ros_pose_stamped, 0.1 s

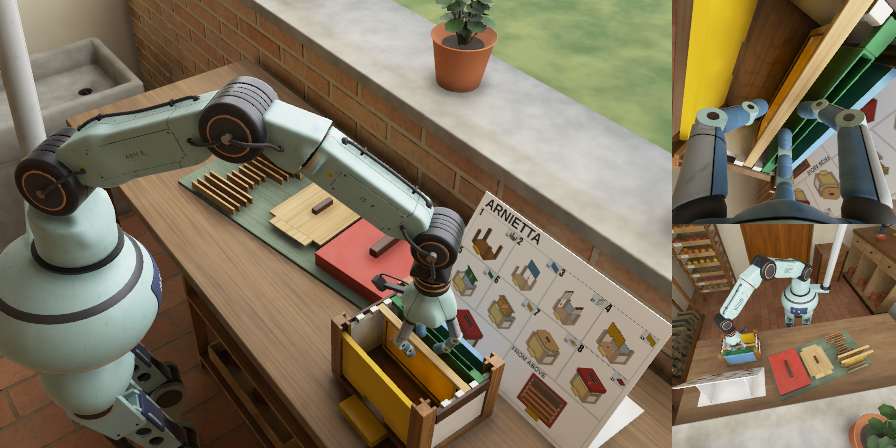R 511 -388 137, -1 0 -100, 97 26 -1, 37, tips 0 -29 146, 21 14 145, -21 14 145. Base. Camera 81 -1082 1131, 27 70 -66, 93 -36 0
pose: {position: {x: 0.5113, y: -0.3877, z: 0.1372}, orientation: {x: -0.609, y: -0.793, z: 0.002, w: 0.002}}
gripper: {position: 0.0372}
thumb: {thumb_x: 0.0000, thumb_y: -0.0293, thumb_z: 0.1460}
index: {index_x: 0.0212, index_y: 0.0137, index_z: 0.1446}
middle: {middle_x: -0.0212, middle_y: 0.0137, middle_z: 0.1446}
base: {forward: 0.0000, left: 0.0000, turn_left: 0.000}

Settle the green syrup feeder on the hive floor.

pose: {position: {x: 0.5115, y: -0.3872, z: 0.1371}, orientation: {x: -0.609, y: -0.793, z: 0.002, w: 0.002}}
gripper: {position: 0.0463}
thumb: {thumb_x: 0.0000, thumb_y: -0.0240, thumb_z: 0.1471}
index: {index_x: 0.0278, index_y: 0.0187, index_z: 0.1472}
middle: {middle_x: -0.0293, middle_y: 0.0198, middle_z: 0.1466}
base: {forward: 0.0000, left: 0.0001, turn_left: 0.000}
